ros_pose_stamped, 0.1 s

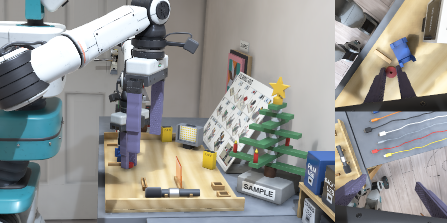R 330 -389 253, 0 0 -100, -42 -91 0, 128. L 338 79 25, 0 0 -100, 72 69 0, 27. Base. Camera 219 -1315 535, 16 96 -24, 99 -15 5
right_pose: {position: {x: 0.3296, y: -0.3890, z: 0.2525}, orientation: {x: 0.976, y: -0.216, z: 0.000, w: 0.000}}
right_gripper: {position: 0.1280}
left_pose: {position: {x: 0.3376, y: 0.0787, z: 0.0251}, orientation: {x: 0.392, y: 0.920, z: 0.000, w: 0.000}}
left_gripper: {position: 0.0270}
base: {forward: 0.0000, left: 0.0000, turn_left: 0.000}

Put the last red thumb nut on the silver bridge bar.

left_pose: {position: {x: 0.3384, y: 0.0794, z: 0.0521}, orientation: {x: 0.388, y: 0.922, z: 0.000, w: 0.000}}
left_gripper: {position: 0.0141}
